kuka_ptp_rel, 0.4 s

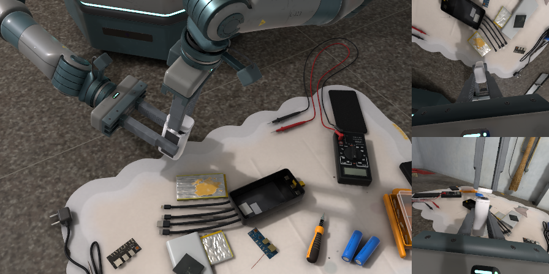R joints 39 10 -68 79 -91 20 -52, 602 235 113, 25 93 -26, 97 -26 0, 32. L joints 54 41 -49 96 78 -99 119, 606 246 193, -7 -25 -97, 97 -26 0, 31. Torso joints 28. Camera 1084 409 737, -62 -15 -77, -24 97 0

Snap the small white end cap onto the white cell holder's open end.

R: GRIP(22.2)
L: PTP_REL {A1 -1.27, A2 -0.38, A3 -0.71, A4 0.23, A5 -1.77, A6 1.30, A7 0.56}
L: GRIP(21.1)
